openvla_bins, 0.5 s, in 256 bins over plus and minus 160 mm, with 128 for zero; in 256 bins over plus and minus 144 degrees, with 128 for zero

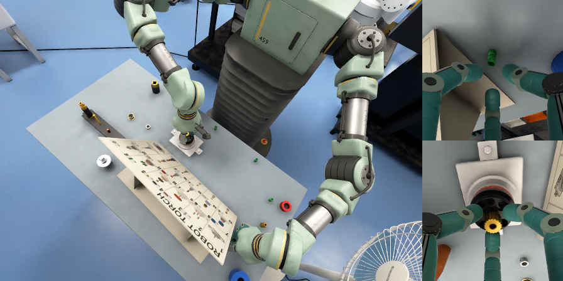R -92 -24 742, -12 42 90, -95 21 -22, 26, tips 0 -21 147, 18 11 147, -18 10 147. L 77 324 626, -33 37 87, 62 78 -9, 25, tips 0 20 147, 18 -11 146, -18 -10 146. Base. Camera 744, 12 -42 -90

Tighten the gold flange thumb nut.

128 128 128 133 111 91 30 128 132 128 124 126 128 131 127 128 128 128 128 128 128 128 46 128 128 128 128 128 128 128 128 128 128 128 128
